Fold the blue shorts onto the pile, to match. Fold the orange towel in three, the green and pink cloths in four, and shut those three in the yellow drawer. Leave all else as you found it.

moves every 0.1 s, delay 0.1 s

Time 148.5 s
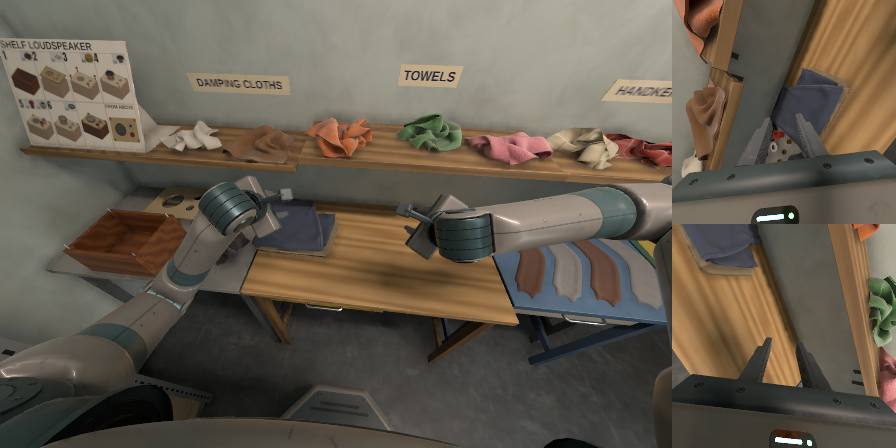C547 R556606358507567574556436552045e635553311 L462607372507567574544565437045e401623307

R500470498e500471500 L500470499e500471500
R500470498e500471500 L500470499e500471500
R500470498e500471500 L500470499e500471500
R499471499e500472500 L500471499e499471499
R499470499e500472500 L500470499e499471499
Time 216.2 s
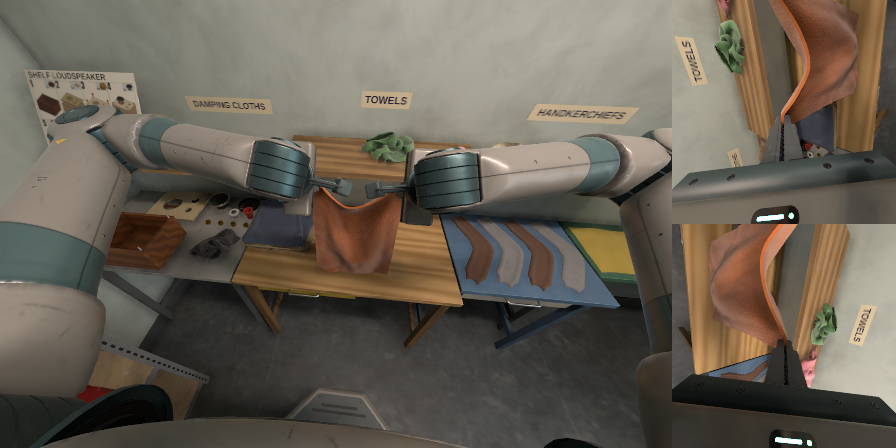C547 R542584361508567574507426567003e621543321 L489584367508567574493574433003e403542342

hold
hold
hold
hold
hold
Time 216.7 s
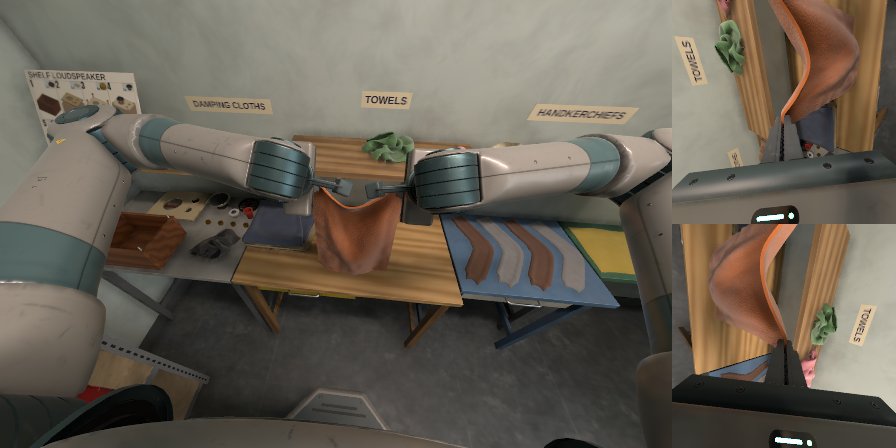C547 R542584361508567574507426567003e621543321 L489584367508567574493574433003e403542342

hold
hold
hold
hold
R501500487497500500500e504489498 L497500487497500500500e498489498
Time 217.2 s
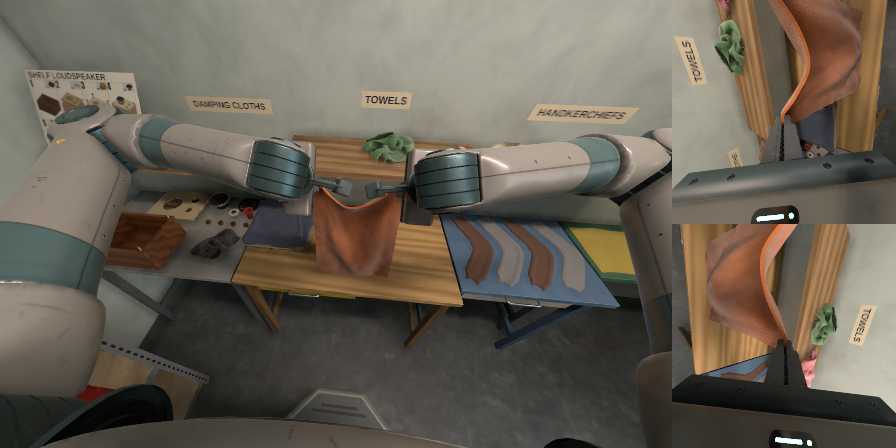C547 R542584361508567574507426567003e621543321 L489584367508567574493574433003e403542342

R502501476494500501500e504480496 L495501476493500501500e497480498
R503503467491499501500e505470493 L493503467490500501500e498472496
R503506464489499501500e506471493 L492506464489499501500e498470495
R503509466488499501500e505481493 L492509466489499501500
R502511470488500501500e507490495 L493511470488499501500
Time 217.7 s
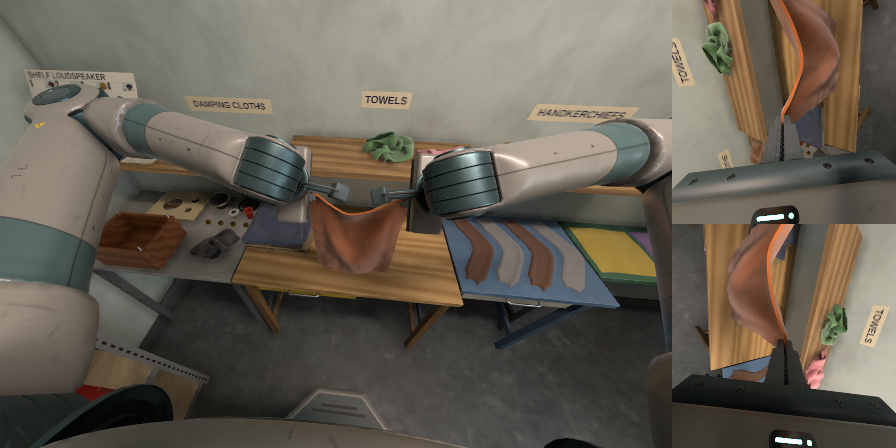C547 R543586352507573568507432573003e622535320 L487585358507574567493568427003e403535342

R502513475488500501500e507499496 L494514475488499501500
R501515479488500501500 L495515480488499501500
R501517484488499501500 L497517484488499501500
R501518488489499501500 L498518487489500501500
R501521492492500501500 L499521492491500501500
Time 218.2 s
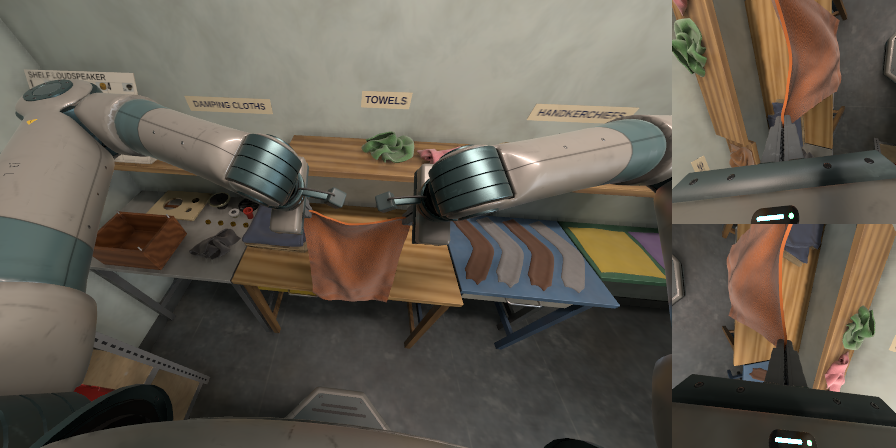C547 R544592343505583555508445583003e624533318 L485592349505583555493555417003e402533341

R500525495495500501500 L499525495
R500532497 L499532497
R500536499 L499536498
R499538498 L500538498
R499538499 L500538499
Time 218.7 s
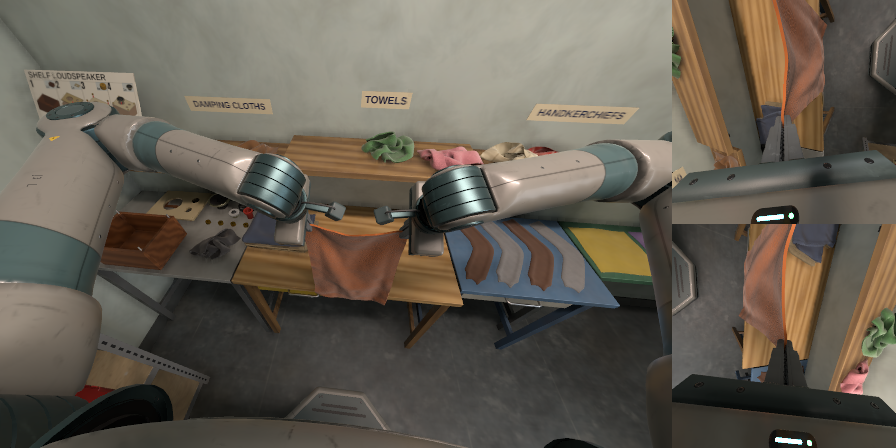C547 R544603342505586550508450586003e625541318 L484603348505587550492550414003e402541342

R500535501501500500500 L501535501501500500500
R501532505502500500500 L501532505503500500500
R501529512503500500500 L501529512504500500500
R502527519504500500500 L502527519504500500500e495519498
R502526526505500499500 L502526527504500499500e496515496
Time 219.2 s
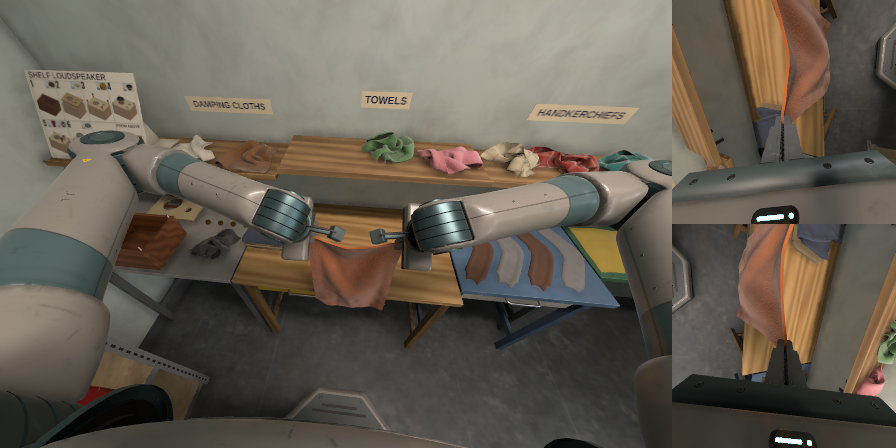C547 R544617345505585552508448585003e625553319 L485617350505585552492552415003e402552342

R503526532505500499500 L503526532504500499500e494515496
R503525536505500499500 L503525536505500499500
R504524539504499500500e504520494 L503524539e495521495
R504523540505499500500 L503524540505500499500e496523495
R505523540505500500500 L503523541505500499500
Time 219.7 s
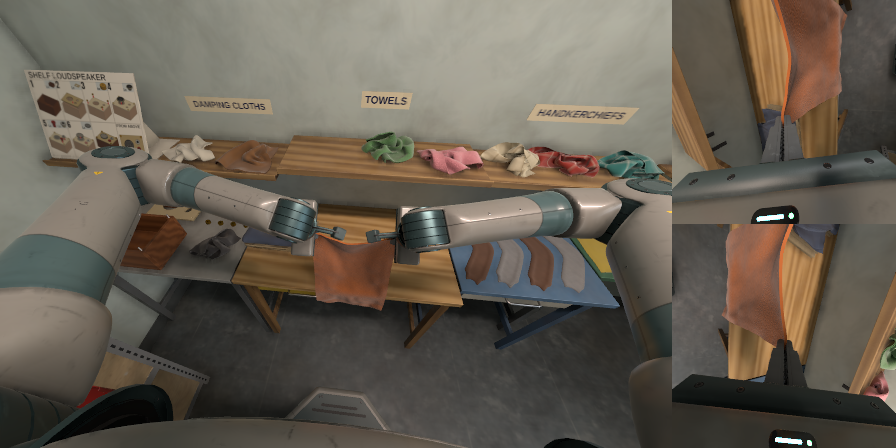C547 R546629360506582557507443582003e626562317 L486628366505582557493557418003e400561340

R504523539505500500500 L503523539505500499500
R504523537505500500500 L503523537505501499500
R503523535 L503524534
R503524532504500500500 L503524532504500499500
R503524530504500500500 L503524531504500500500
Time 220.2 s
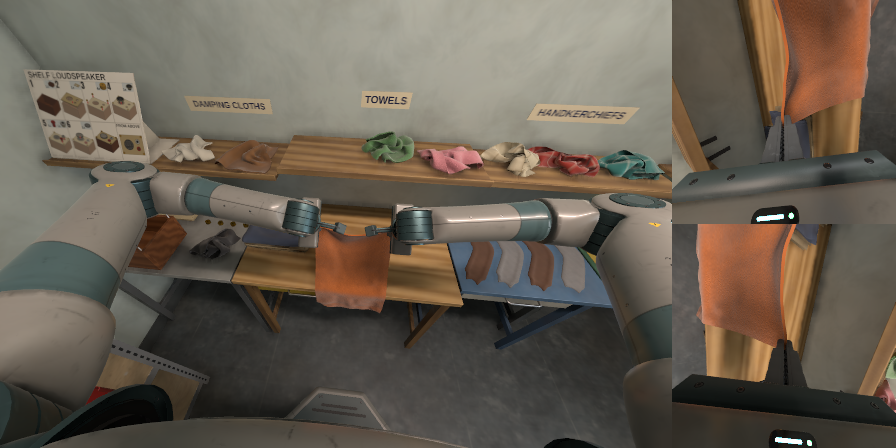C547 R547637374506579561507439579003e625567316 L487637379506579561493561421003e400566339

R503524529504500500500 L503523530504500500500
R503524529504499500500 L503523529504500500500
R503523529e491511503 L503523529
R503523529503500500500e490510504 L503523528503500499500
R503523529504500500500 L502523528503500499500
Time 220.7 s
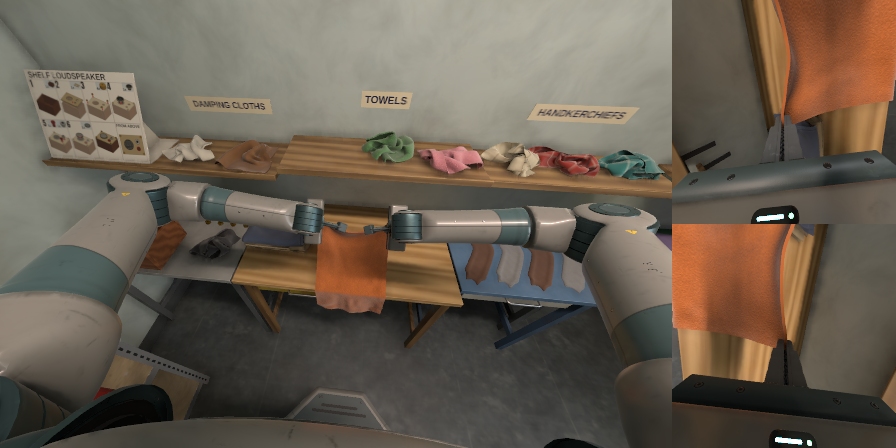C547 R548647386506577564507436576003e622573316 L489647391506577564493564424003e403572339

R502523528 L502523528504500499500e511512501
R503523528504500499500 L502523528
R503523527 L503523528504500500500
R503523527504500500500 L502523528
R502522527504500500500 L503523527504500499500
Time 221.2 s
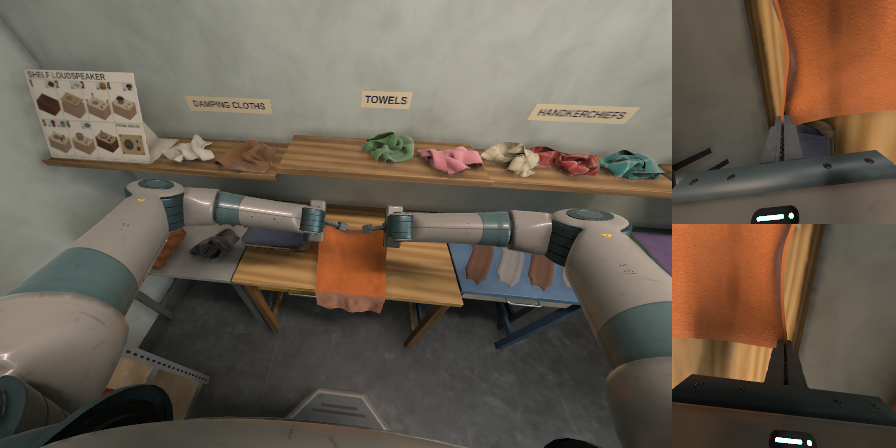C547 R549658399506574567507433574003e617579318 L490658404506574567493567426003e409578339

R503522527 L502522527504500499500
R503522527504500500500 L502522527
R502521525 L502520525503501500500
R502515518 L502515518
L501508509502500500500
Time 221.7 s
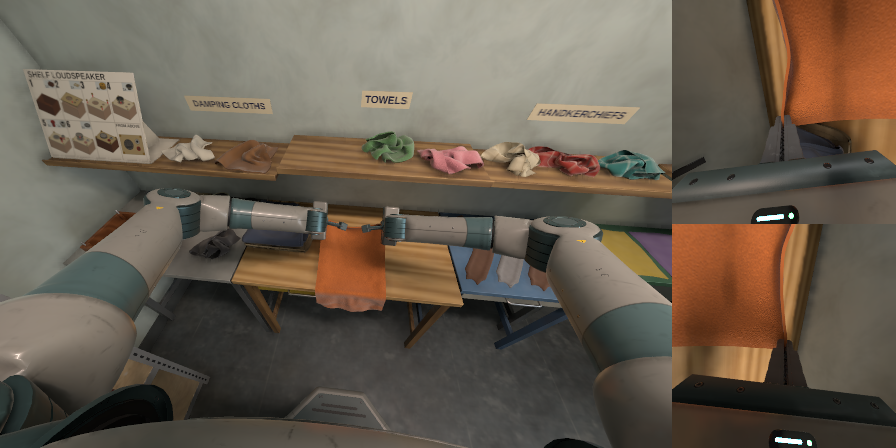C547 R550667409506571570507430571003e611584319 L491667415506572569493570429003e414584339

hold
R500499499501500499500
hold
L500499500501500500500
R500500499501500500500
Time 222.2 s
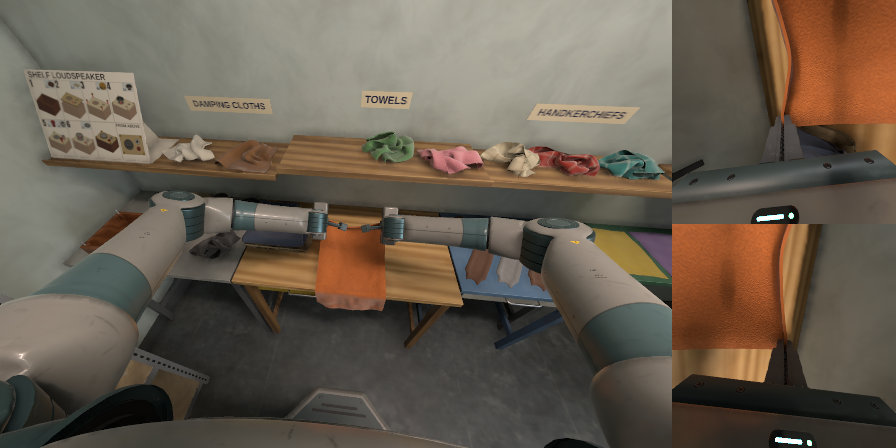C547 R551668410507571570507430571003e611585319 L491668416506571570494570429003e414584339

hold
R500499499
hold
hold
hold
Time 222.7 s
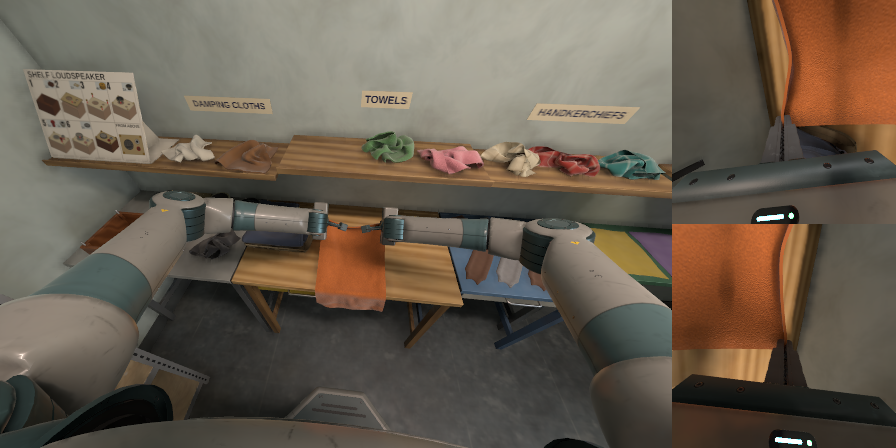C547 R551668410507571570507429570003e611585319 L491668416506571570494571429003e415585339

R500498500 L500498499
hold
hold
hold
hold
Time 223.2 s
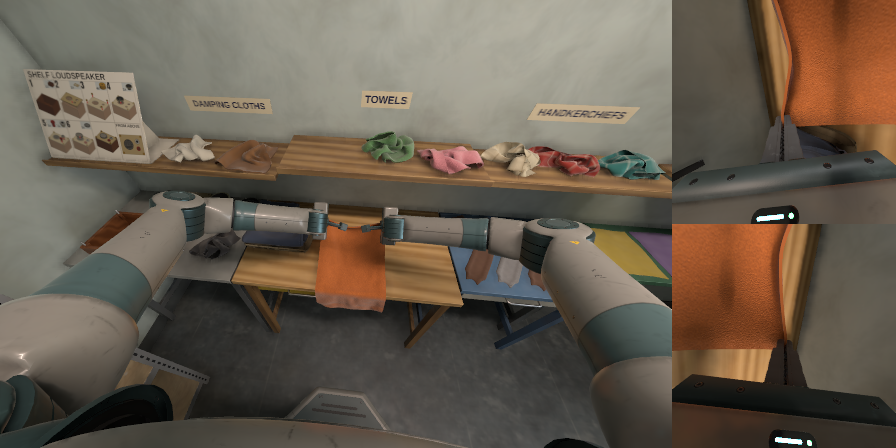C547 R551668410507571570507429570003e611585319 L491668416506571570494571429003e415585339

hold
hold
hold
hold
R501499506 L500499506501500500500
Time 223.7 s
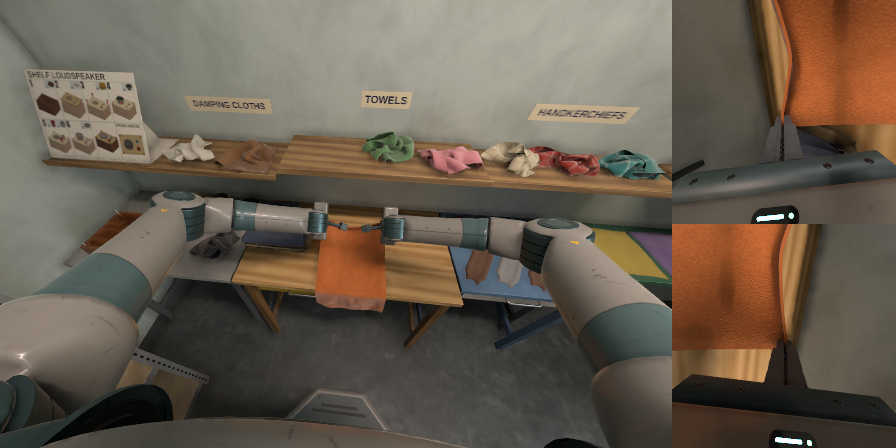C547 R551668410507571570507429570003e611585319 L491668416506571570494571429003e415585339

R501499512501500500500e491497506 L501499513
R502499518 L502499518
R502499520 L502499520
R502499521501500500500 L502499520502500499500e513498504
R502498521502500500500 L502499520e514498504
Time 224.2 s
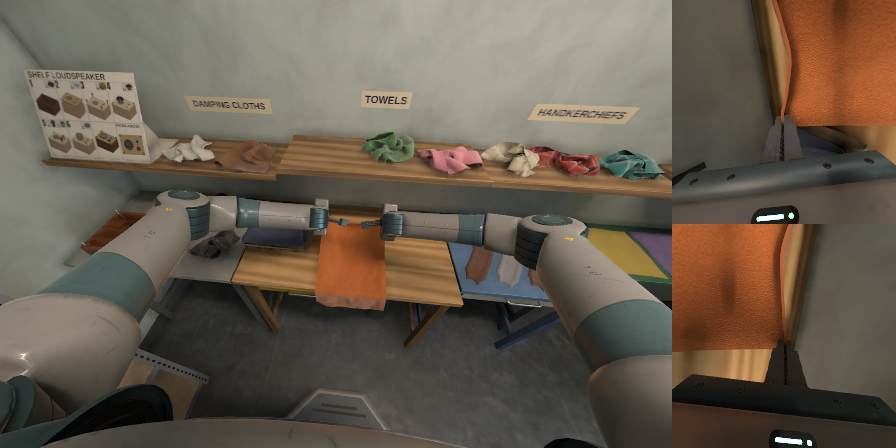C547 R551668416507570571507429570003e608584321 L491668421506571571494571430003e417584340

R502498520 L502499520e515499504
R501499519 L501499519
R501499514 L501499514501500500500
hold
hold
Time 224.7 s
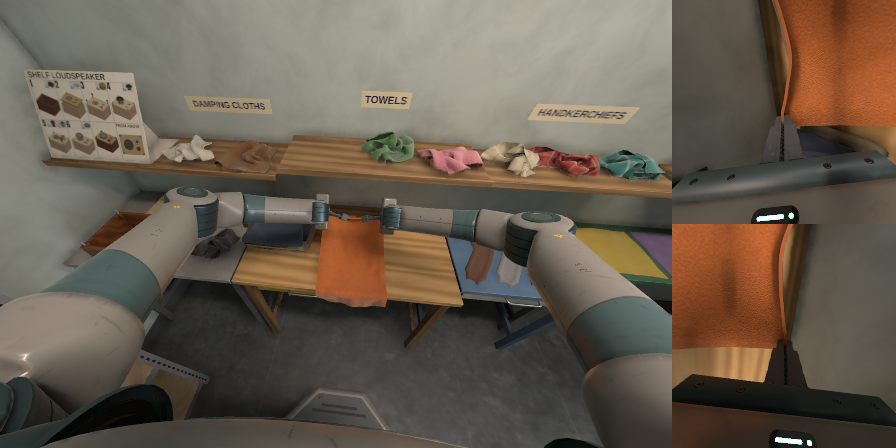C547 R552668424507570572507428569003e604584323 L492668429507570572494572431003e421584341

hold
hold
hold
hold
hold
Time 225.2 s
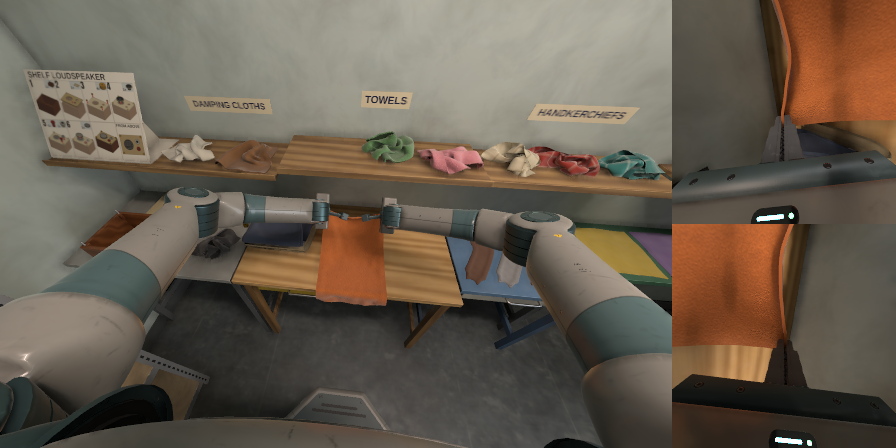C547 R552668424507569572507428569003e604584323 L492668430507569572494572431003e422584341

hold
hold
hold
hold
hold
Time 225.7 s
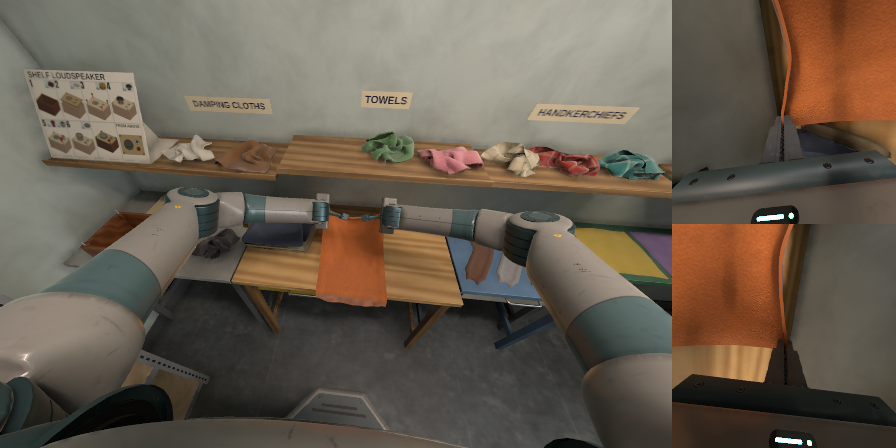C547 R552668424507569572507428569003e604584323 L492668429507569572494572431003e422584341

hold
hold
hold
hold
hold
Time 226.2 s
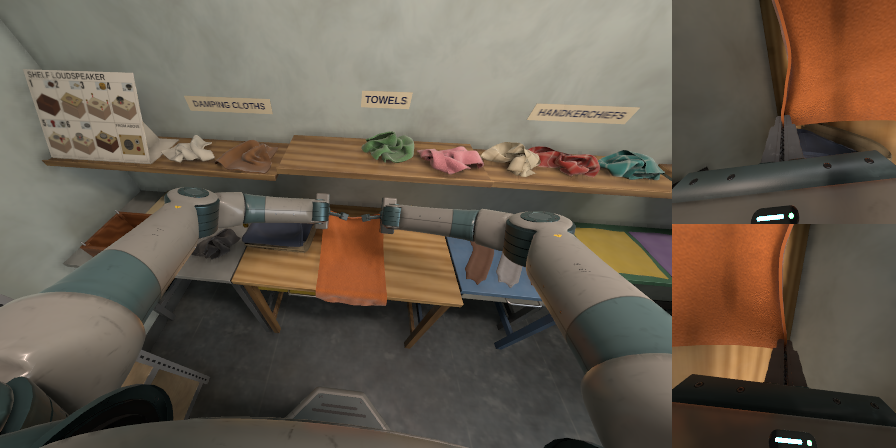C547 R552668424507569572507428569003e604584323 L492668429507569572494572431003e422584341

hold
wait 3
R500499505 L501499506
R501499512501500500500 L501499512501500500500
R501499516 L502499516
R501499516502500500500 L501499515502500500500
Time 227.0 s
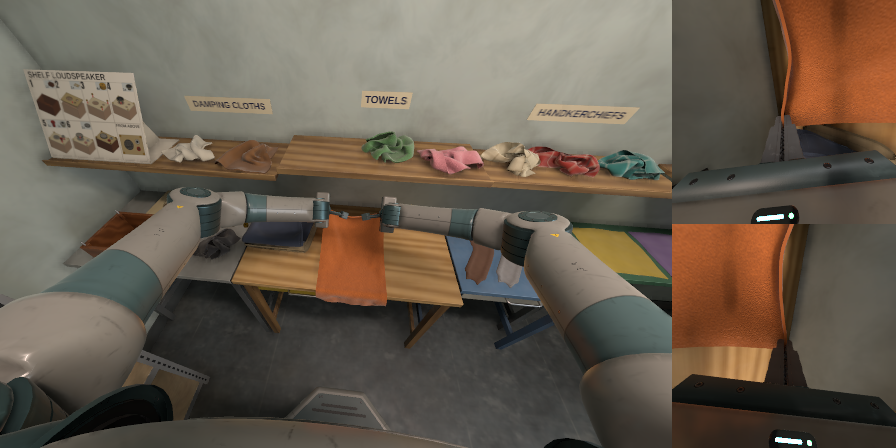C547 R552668427506569572507428569003e602584324 L492668433507569572494572431003e424584342

R502499512 L502499512
R501499508 L500499508502500500500
hold
R500498500501500499500 L500498500
R500498496 L500497496
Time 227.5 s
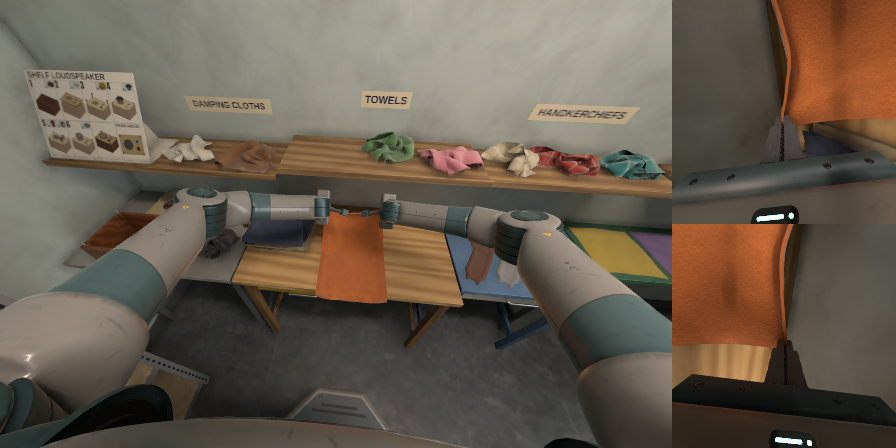C547 R552669431507569573507427568003e600585324 L493669436507568573494573432003e426584342

R499497491502500500500 L500497491501500500500
R499496484 L498496484
R498495477 L497495477
R497494471 L497494471501500500500
R497494467501500500500e516499493 L497494468
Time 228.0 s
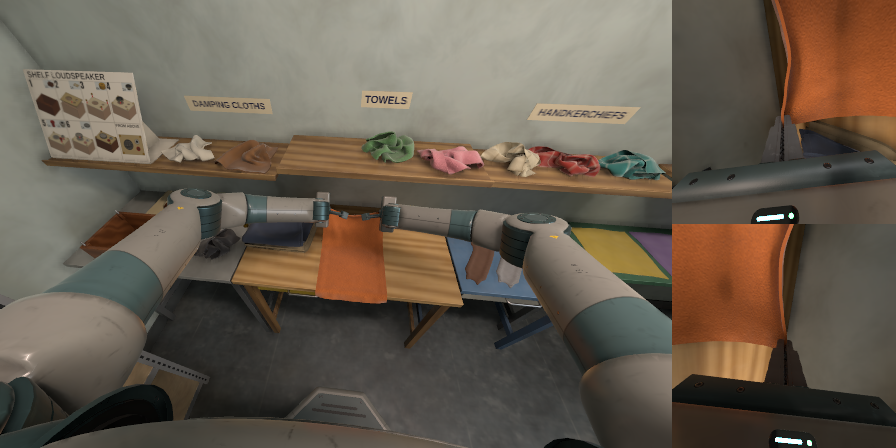C547 R552668426507567574507426567003e603585323 L492668431507568573494574433003e423585341

R497495467 L497496467502500500500
R497497468501500499500 L497497468e486502496
R497500470502500499500 L497500470
R497503471 L497502472502500500500
R497506473502500500500 L497506473502500500500
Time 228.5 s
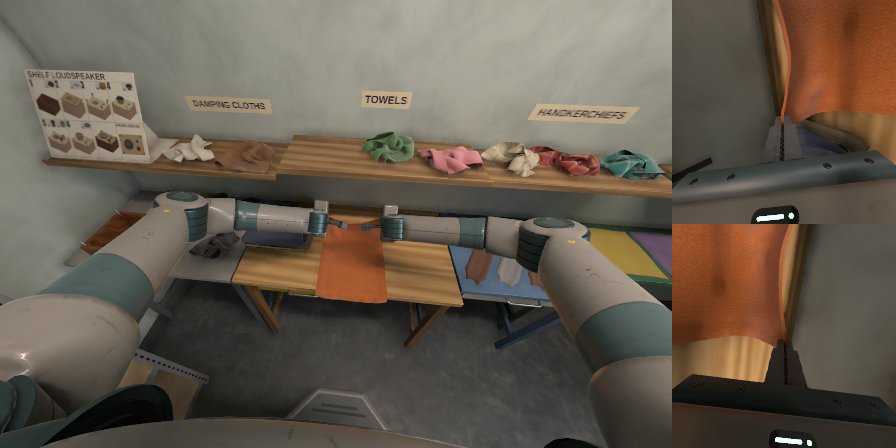C547 R551667413507566575506425566003e610586319 L491666418507566574494575434003e415585339

R498509473503500500500 L497510473503500499500
R498512474 L498513474
R498515475503500500500 L498515475503500499500
R497516477503500500500 L498516476503500500500
R498517478 L498516478503500500500
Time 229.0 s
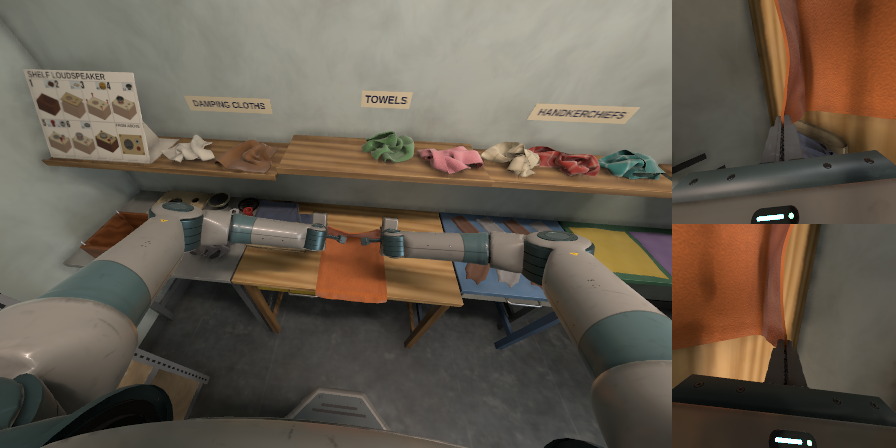C547 R550671404507564576506423564003e613591315 L490671409507564576494577436003e412590336

R498516480503500500500 L498516480503500500500
R498516481503500499500e498513493 L498516481e501513493
R498516482 L498516482503500500500
R498516483503500499500 L498516483
R498517484 L499517484503500500500
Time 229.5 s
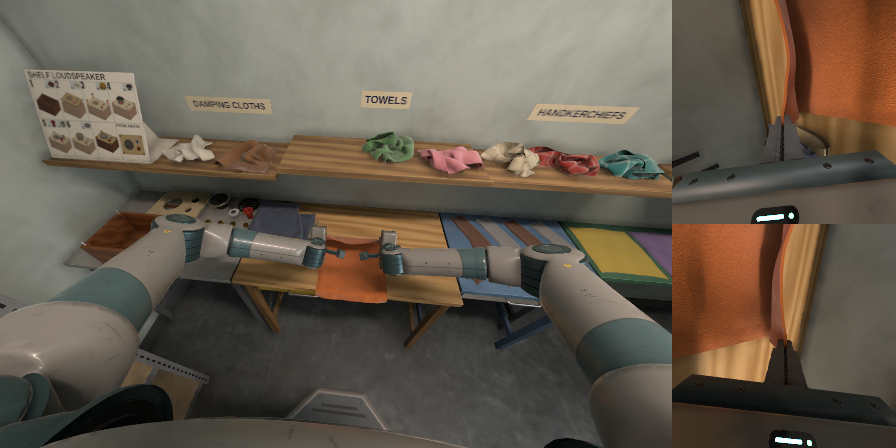C547 R549679396508562578506421561003e613598311 L490679401507562578494579439003e411597332

R498517485503500500500 L499517484
R499518485 L499518485502500500500
R499518486503500500500 L498518486502500500500
R499519487 L498519487503500499500
R499519488503500500500 L498519488
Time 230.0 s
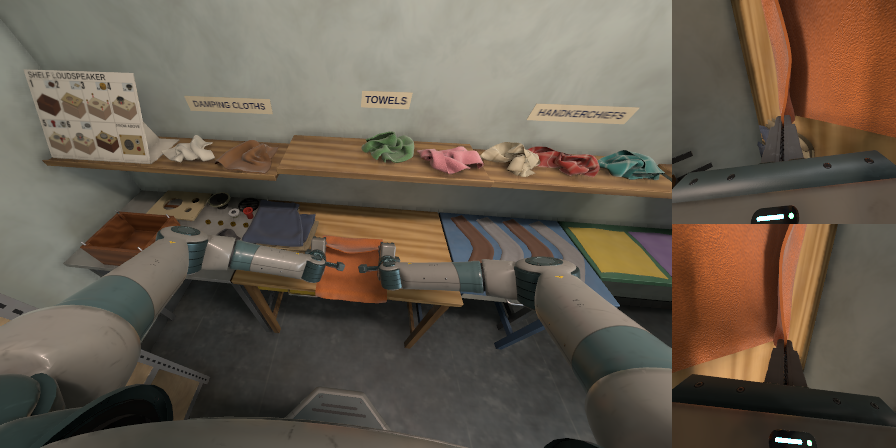C547 R549686391508559580506420559003e612603308 L489685396507560580494580440003e411603329

R499520489 L499520489503500500500
R499519490503500500500 L500519491503500500500e507513493
R499514493 L500514493
hold
hold
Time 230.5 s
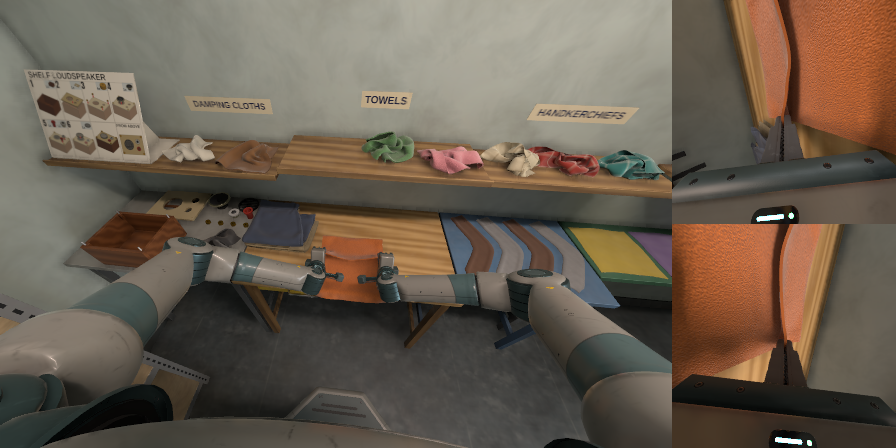C547 R549693387508557582506418557003e610609305 L489693393508557582495582443003e413608326

L500499499500500500500
hold
hold
hold
R500501494 L499502495501500500500
R499504490502500500500 L499504490502500500500
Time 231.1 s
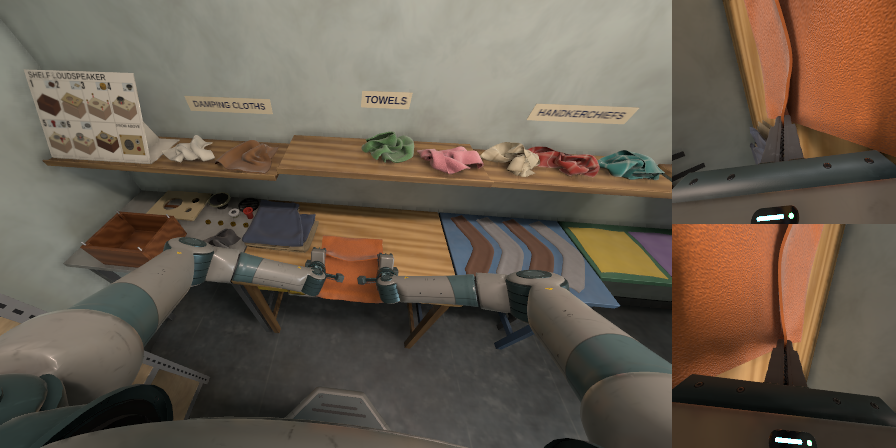C547 R548694387508557582506418557003e610610304 L489693393508557582495582443003e413609326

R499505488503500499500e498506496 L498506488503500500500
R499503490503500499512 L499504490504500499512
R499499495 L499500495
R499496500501500500514 L500496500502500500516
R500493503501500500500 L500493503
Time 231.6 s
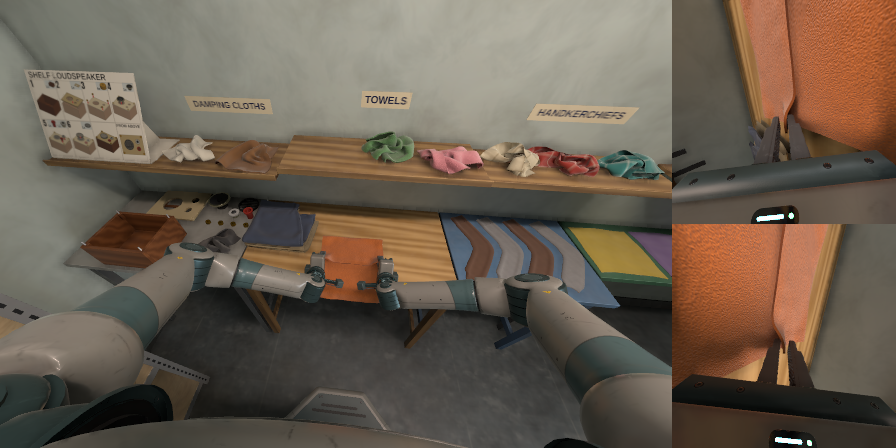C547 R548695384508555583505416555015e610612303 L489695390508555583495584445015e413611323

R501492504 L501492504500500500500
R501494503
L500495501
hold
hold
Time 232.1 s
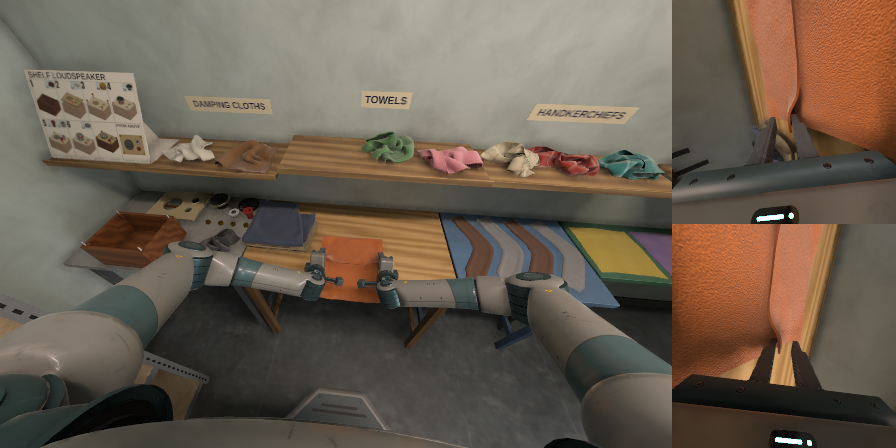C547 R548693385508554584505416554028e610611304 L489693391508554584495584446028e412610324

hold
R499497493502500500500 L499497494502500500500
R499495487503500500500 L499496487503500500500
R498494480505500500500 L498494480505500500500
R498492476505500499500 L498493476505500500500
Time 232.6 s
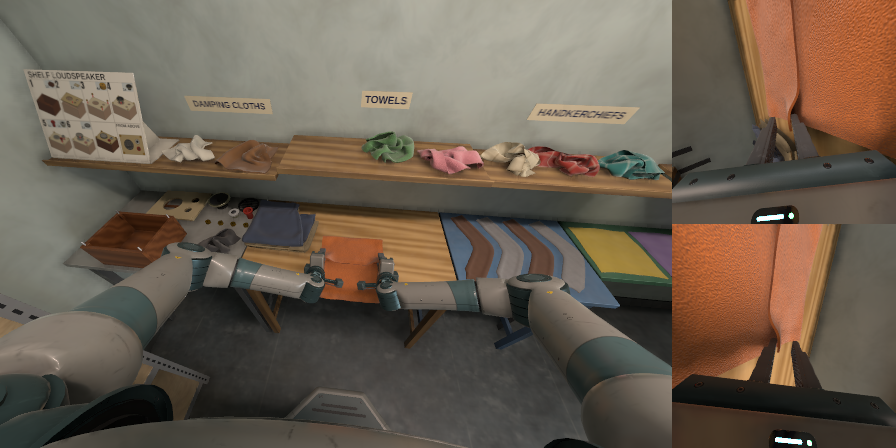C547 R548692383508553584505415553028e611611303 L488692389508553584495585447028e412611323

R497493472505500499500e504508490 L497492472506500499500e495508491
R497492469506500499505e504508489 L497493469506500499506
R496491465507500500500e504510487 L496492464506500499500
R496490459507500500506 L496490459507500499505
R495489451508500499500 L495489452508500500500
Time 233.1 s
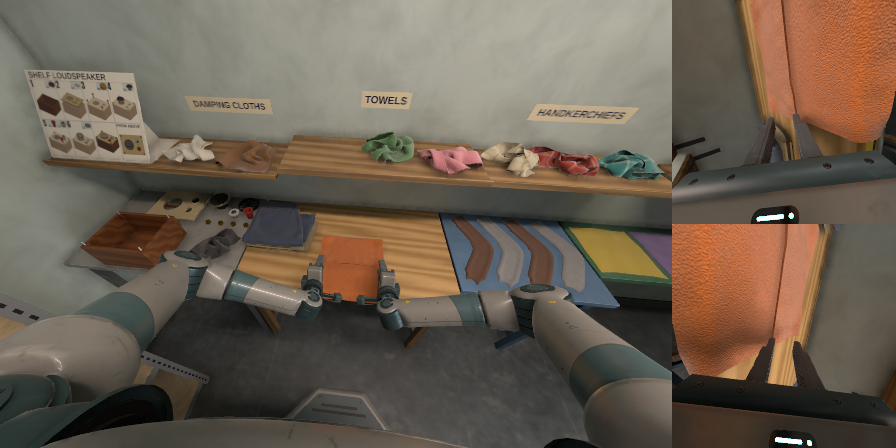C547 R547690372508546588504411546039e613614298 L487690378508546588496589454039e409614320

R495488446508500499505 L495488446508500499506e494518480
R494488442508500499500e502518477 L495487443508500499500e495518479
R494488442508500499506e500518477 L494488442508499499505e497519478
R495490447509500499500e498518478 L494490446509499499500e499519478
R496493453509500499505e496518479 L495493452509499499505
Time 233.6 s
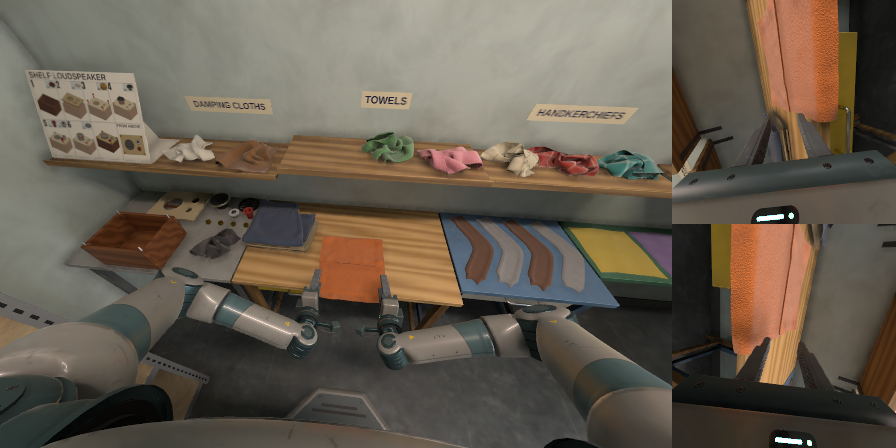C547 R545685349508536593503407536050e615622288 L485685355509536593497593464050e406622310

R497498460510500499500e493519480 L497498461510500499500
R497505466510500499505e490519481 L498505467510500499505e504523472
R498513471511500499500e487523476 L499514472511500499500e503529462
R499522474511500499505e486527467 L500522474511500499505e506531458
R500530477511500499500 L500531476512500499500
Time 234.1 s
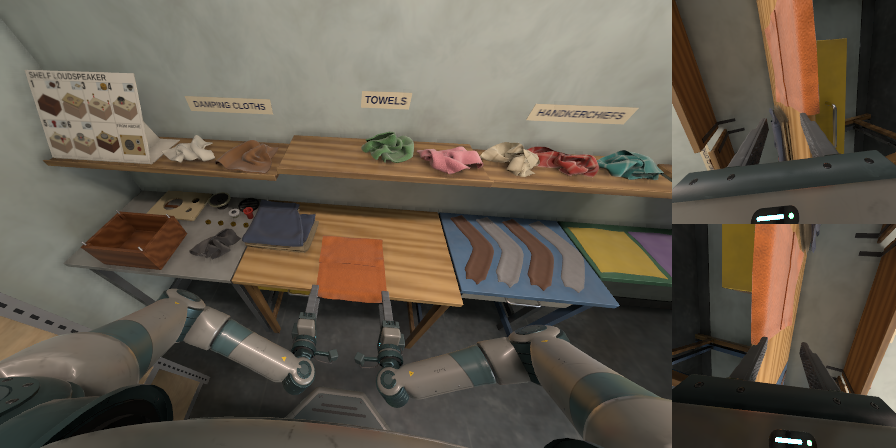C547 R544687337509524597502403524065e612628281 L484687342509524597498597476065e407629302

R502537479511500499505 L501537479511500499505
R503544483511500499500 L502544483511500499500
R503546487510500499500 L503545488510500500500
R502535492507500499500 L503535492507500500500e528517480
Le518509491
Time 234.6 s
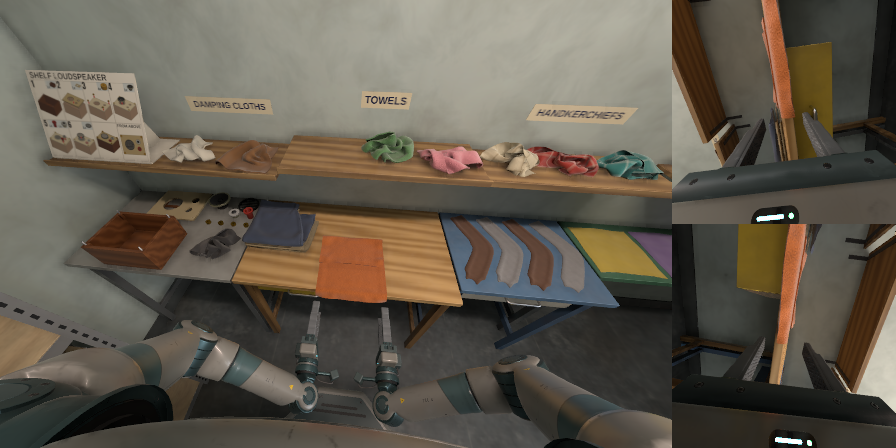C547 R545702330509509599501400509070e603639269 L485702336509509599499600491070e415641288

R500507498501500500500 L500507498501500500500
hold
hold
hold
R501499512 L502499512
R501499524501500500500e495496514 L504499524501500500500
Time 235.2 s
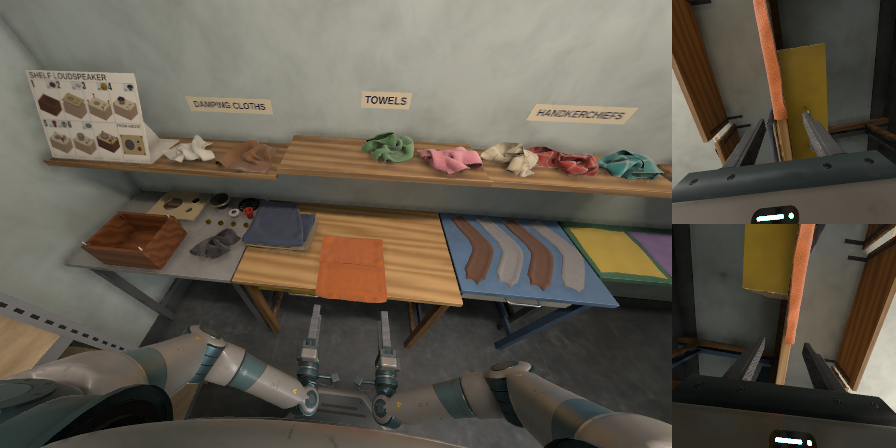C547 R545706330509507599501400507070e599642267 L485706335509507599499600493070e420643285

R502498534502500500500e494495518 L506499534
R501498535502500500497e493495518 L506499535502500500497
R501497530e495496515 L505498531
R501496525501500499500 L504497525
R500496518501500500500 L503496519501500499500
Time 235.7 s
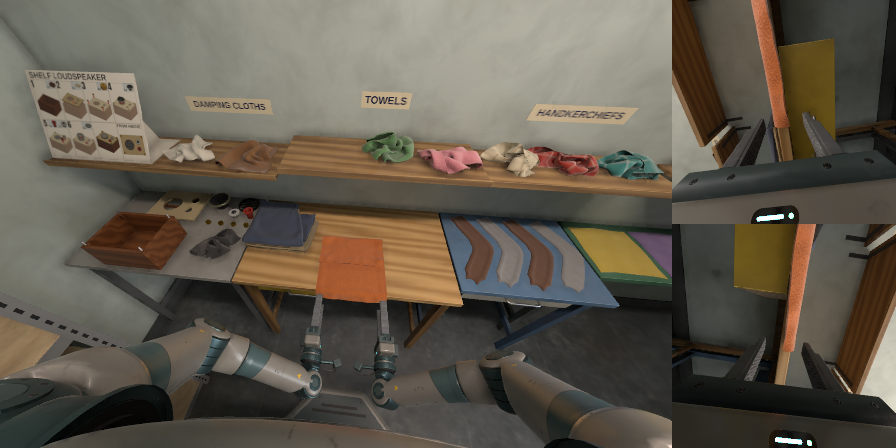C547 R546705342509505599501400505067e597640273 L487706347509505599499600495070e423642290

R500495513502500500500 L502496513501500499495
R500493507 L501496507
R500491503501500500489 L500494503501500500492
R500490500 L500493500
R500490499500500500489 L499492499501500500491
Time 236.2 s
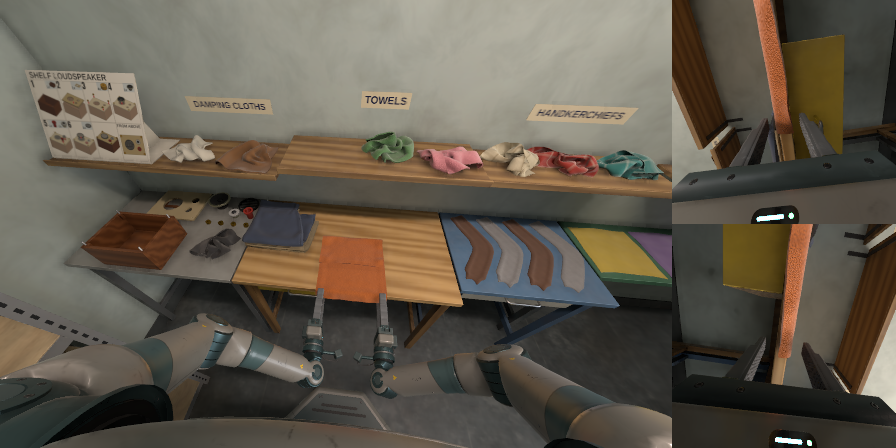C547 R546704346509503600501400503058e597639275 L488705352509504600500600496057e423641292

R500491498 L499492497
R500493497500500500494 L499493495500500500494
R500494496 L500494493
R499495495500500500493 L500494493500500500493
R499496495 L499494494
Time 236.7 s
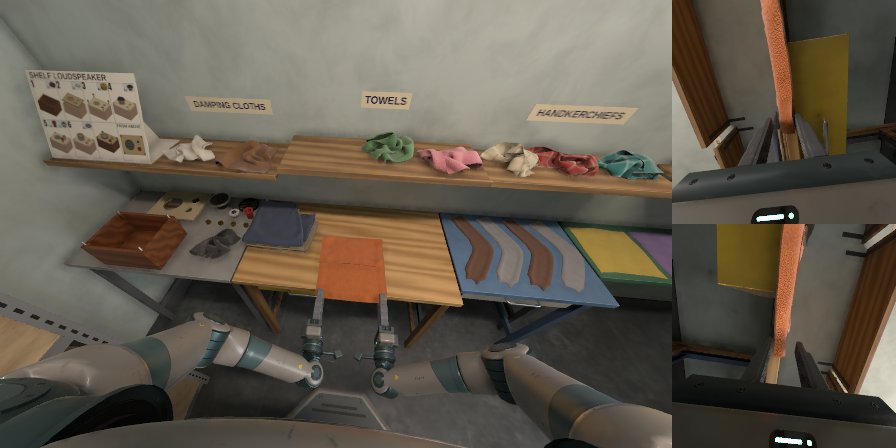C547 R546701346509504600501400504041e599638275 L488702351509504600500600496042e422640292

R499497496500500500492 L499493495500500500492
R500498499 L499495499
R500499501500500500495 L500496502500500500495
R500499502 L500497505
R500499503501500500495 L501498505501500500495
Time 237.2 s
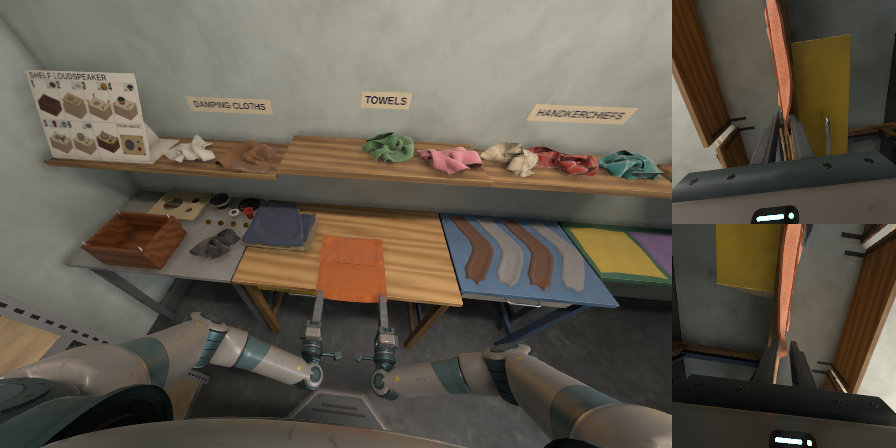C547 R546700345509504599501400504021e600638275 L488700350509504600500600496022e420640292

R500500502 L500499503
R500501500 L500501501
R500501499
hold
hold
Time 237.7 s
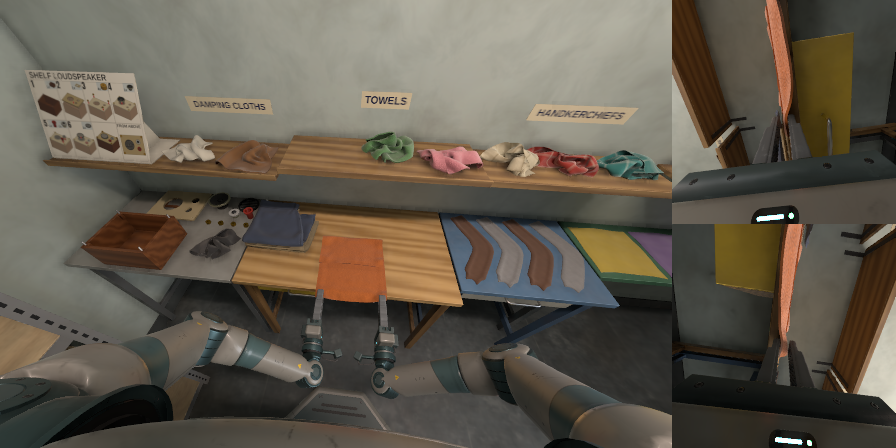C547 R546700346509503600501400503016e599639275 L488700351509503600500600497017e421640293

R500499499500500500492 L500499499500500500483
R500499499500500500492
R500499499500500500495
hold
hold
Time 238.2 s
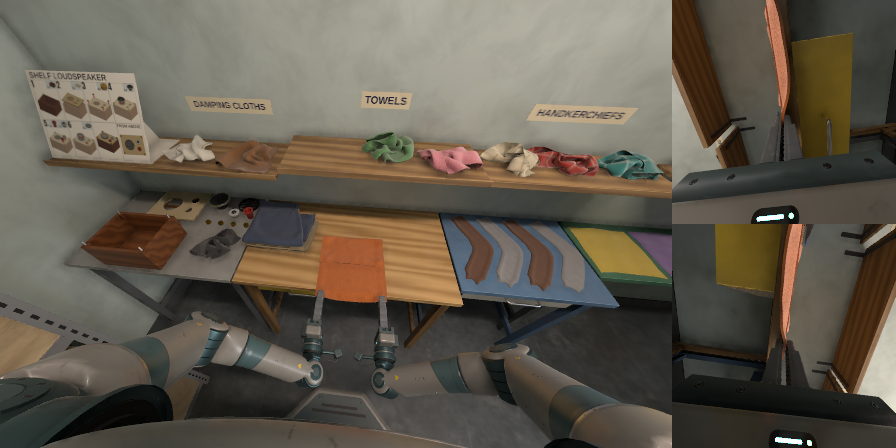C547 R546700346509503600501400503003e599638275 L488700351509503600500600497003e421640293

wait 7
R500492502495500500500 L500492502495500501500e492492511
R500485505491500500500 L501485505491500501500e484486517
R501478508488500501500 L501479508488500501500e477481522
R501477509487500501500e527477518 L501477508487500501500e476480521
R500477510486500501500 L500477509486500501500e477479521
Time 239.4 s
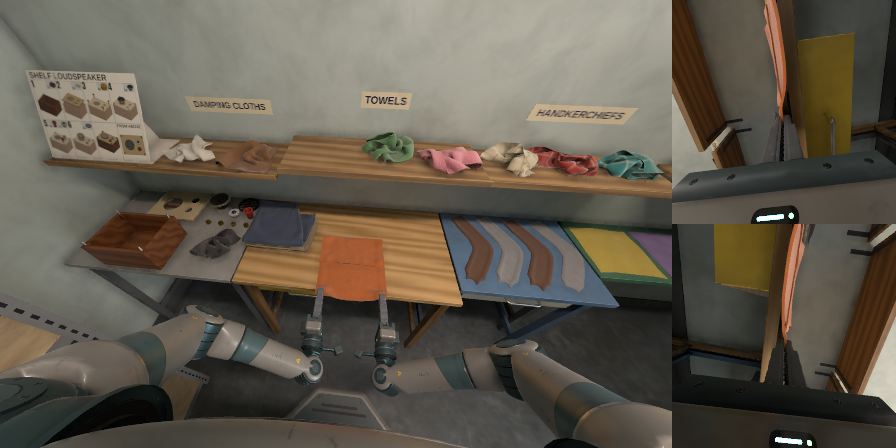C547 R546697347510511599501401511003e604635277 L488697353509511599499599489003e417637296

R500477511486500501500 L501477510486500501500
R501478511486500502500 L501478511486501501500
R500479512486499502500 L501478512486500501500
R501479513486500502500 L500479512486501501500
R499479513486500501500 L500479513486500501500
